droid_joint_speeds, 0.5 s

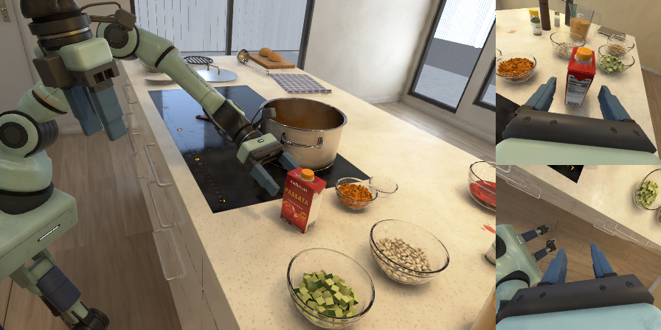R joints -31 18 23 74 -30 89 149, 326 32 265, 18 10 -98, 97 -16 16, 46. L joints 22 25 2 90 86 35 54, 567 292 86, 83 -41 -38, -44 -90 0, 80. Torso joints 292. Camera 668 -309 479, -26 82 -51, 93 35 8

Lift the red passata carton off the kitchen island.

[0.00, 0.00, 0.00, 0.00, 0.00, 0.00, 0.00, 0.51, -0.07, 0.26, 0.02, -0.27, -0.01, -0.07, 0.03, 0.15, 0.000]
